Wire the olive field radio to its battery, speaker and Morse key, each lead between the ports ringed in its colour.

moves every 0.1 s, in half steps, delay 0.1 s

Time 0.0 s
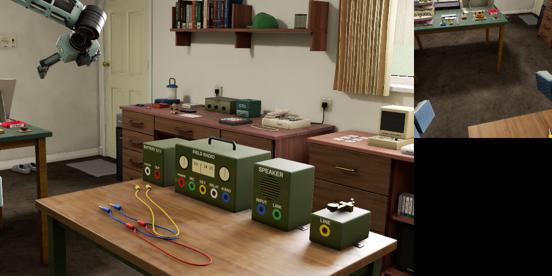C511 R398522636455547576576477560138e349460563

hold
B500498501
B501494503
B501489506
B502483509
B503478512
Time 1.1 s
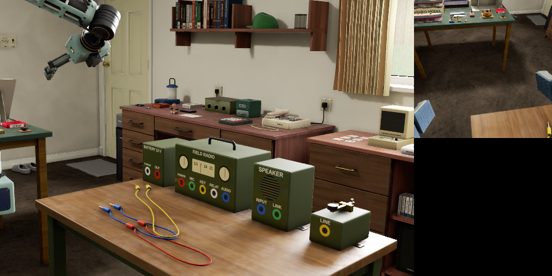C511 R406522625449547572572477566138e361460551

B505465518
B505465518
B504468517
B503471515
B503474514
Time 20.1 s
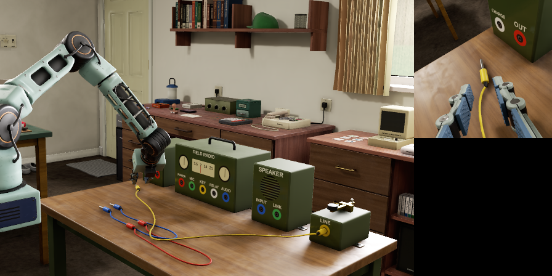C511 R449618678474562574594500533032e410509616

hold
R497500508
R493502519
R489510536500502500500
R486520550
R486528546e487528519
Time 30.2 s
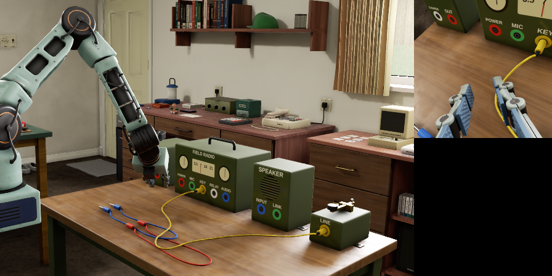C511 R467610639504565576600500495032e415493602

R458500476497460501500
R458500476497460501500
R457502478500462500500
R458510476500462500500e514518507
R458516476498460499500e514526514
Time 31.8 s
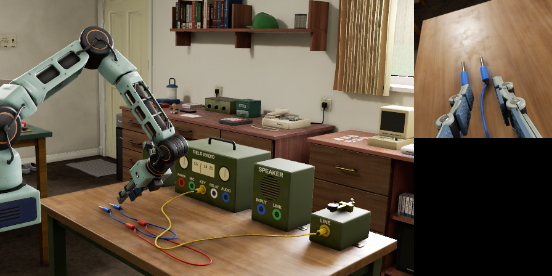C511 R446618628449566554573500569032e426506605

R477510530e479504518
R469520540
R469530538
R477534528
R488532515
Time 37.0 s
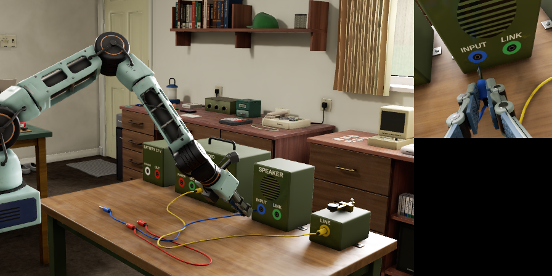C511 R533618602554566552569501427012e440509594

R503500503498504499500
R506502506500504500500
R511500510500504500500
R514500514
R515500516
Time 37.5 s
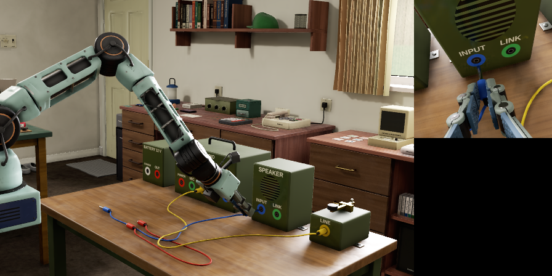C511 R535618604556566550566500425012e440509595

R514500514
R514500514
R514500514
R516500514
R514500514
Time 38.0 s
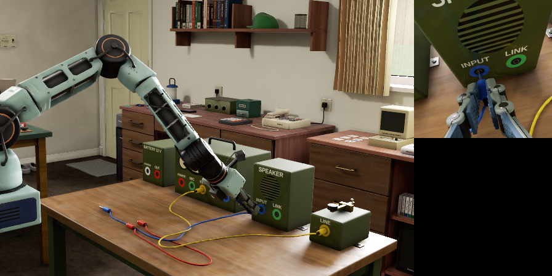C511 R539618608556567549566500425012e440511595

R515498516
R515498516
R517498519
R518498521e502512507
R517498519
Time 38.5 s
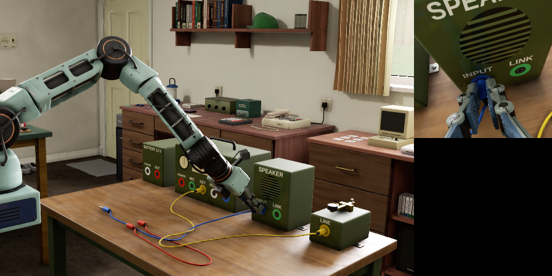C511 R542618611556567549566500425012e441512595

R517498519
R519498519
R515498516
R512498513
R508500507
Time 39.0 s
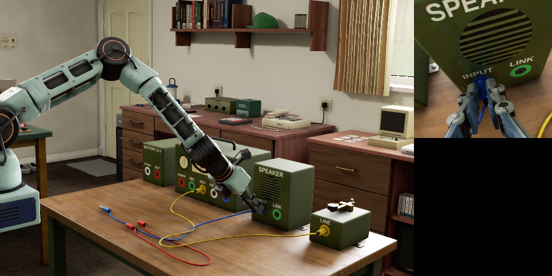C511 R542618611555568549567500425012e441513595

R503500503
R504500501
hold
hold
R503500499
R499500496
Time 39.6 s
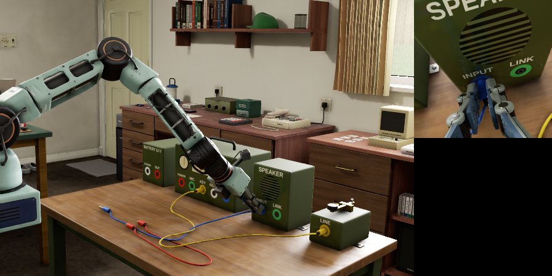C511 R542618611555567549567500425012e441513595

hold
hold
R499500496500502500520
R501500496
hold
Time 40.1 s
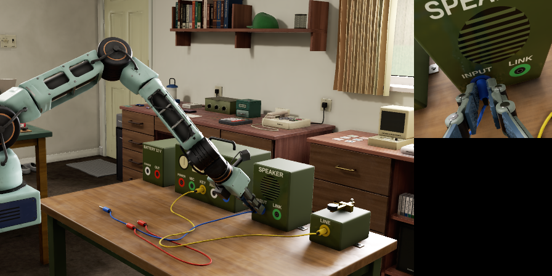C511 R542618611556566549566500425019e441513595

hold
hold
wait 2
R495496496
R488490491
R480480484500498500500
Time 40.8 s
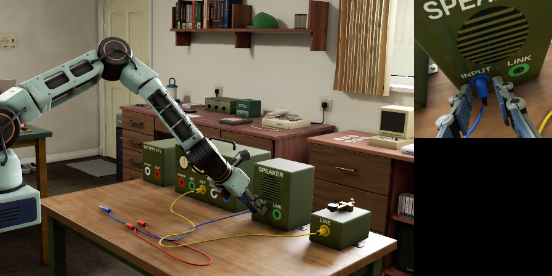C511 R542618610556566549566500425032e441512595

R470472478500496500500
R457470478500488500500e486468491
R443474486500476500500e490472488
R429484498499468502500e494476487
R417492506499462502500e494478487
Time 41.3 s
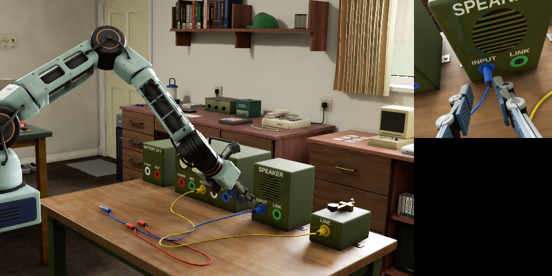C511 R532611606552566554573499431032e438504593

R407496516501460503500e495484492
R404500519501460503500
R401500520500458500500
R403502520500458500500
R401500520499458502500e490492503
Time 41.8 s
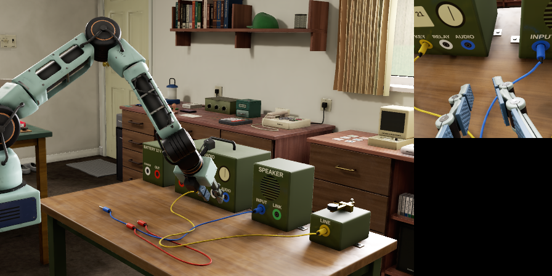C511 R508610609530567568592499461032e435499591

R404502519499460502500e489494507
R404502519501460503500e489494507
R404500519501460503500e487494506
R404500519499460502500e484494509
R404500519499458502500e481494510
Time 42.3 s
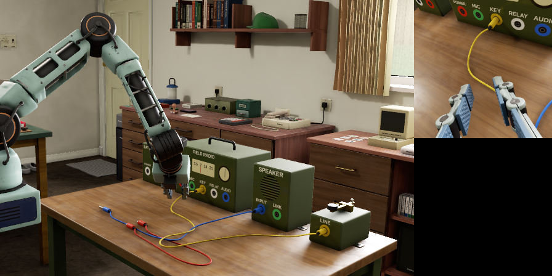C511 R482610614503567574600500496032e431497592

R404502519499458502500e481494512
R405502517500460500500e478494513
R405508517500460500500e479498518
R407514516499460502500e480506520
R416524514499460502500e487514525
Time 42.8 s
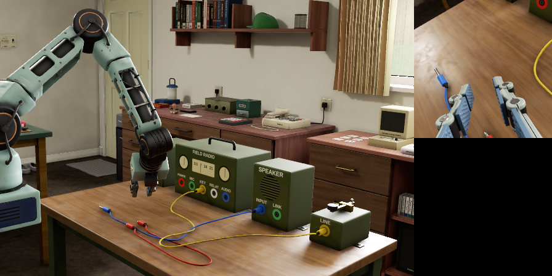C511 R456611618476567570594499534032e425495596

R428530512500460500500e493522525
R449528507500464500500e500526523
R469522504499470502500e503526520
R485514501499478502500
R496508501500488500500
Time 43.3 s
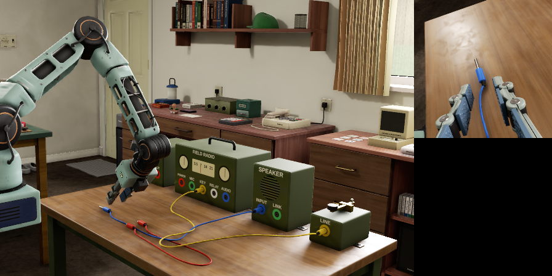C511 R439618621453567557577500563032e423500602

hold
hold
R495500507500500500500
R488502515
R477510528500498500500
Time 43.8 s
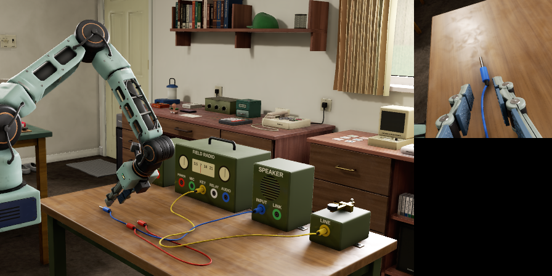C511 R438619622450567555574500568032e424501603

R471520539
R474530537500498500500
R480534527
R489530513e498524516
R496524505500500500490
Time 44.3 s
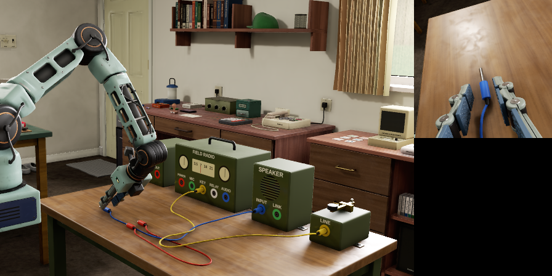C511 R431624630449567554573500569032e421504607

R499514502
R502508501
hold
hold
R500502500498500499490
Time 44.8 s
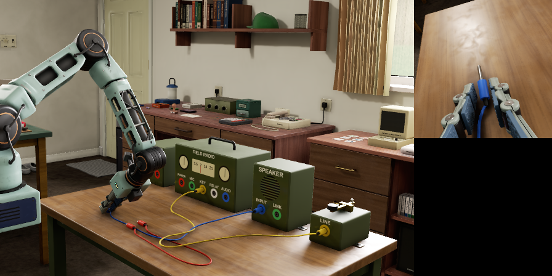C511 R431628631449567554572500569022e422507609

R500502500498500499490
R501502498500500500483
hold
hold
hold
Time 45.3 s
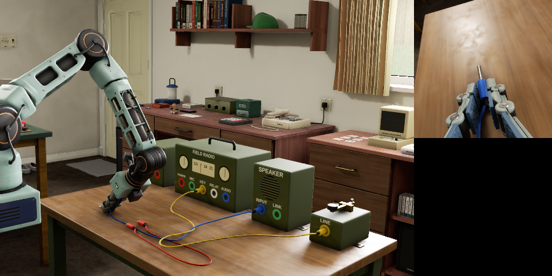C511 R431628631449567554572500569013e422507609

hold
hold
hold
hold
R500496500
R501488498498504499500
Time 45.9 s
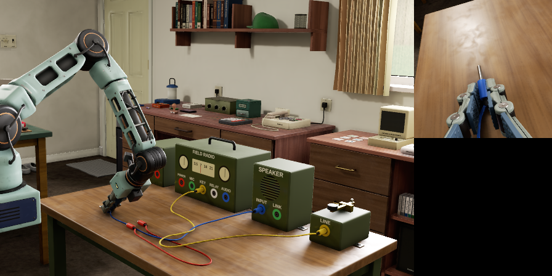C511 R431628631449567554572500569012e422507609

R506468500500512500500
R515450499500522500500
R530438498500530500500
R546432497500534500500e479444465
R559430496500536500500e479448465
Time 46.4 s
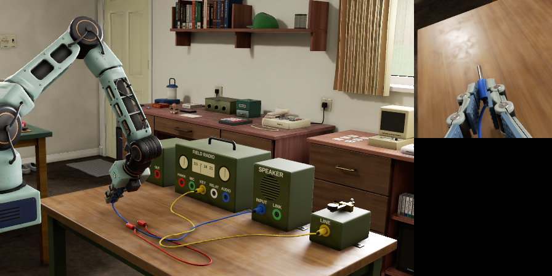C511 R434618630458568561582500557012e418497603

R563432495500536500500
R568438495502536501500
R568448495502536501500
R568466495500536500500
R568482495500538500500
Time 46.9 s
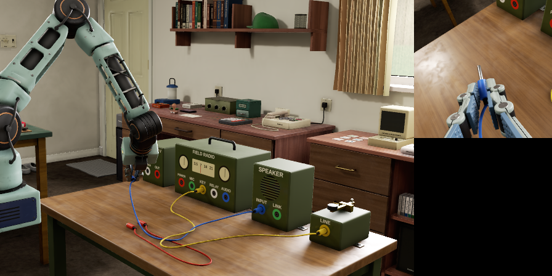C511 R452601629480567571597500526012e413484593

R568494495500538500500
R568498493500538500500e497500503
R568500493501538498500
R568502495499538497500
R568506495498536499500
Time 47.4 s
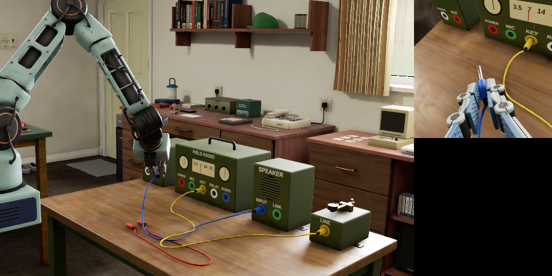C511 R470598627506567574600501491012e413483592

R569512497500536500500
R574526501501538498500
R580536503499538497500
R579544505498536499500e516544540
R578546507501538498500
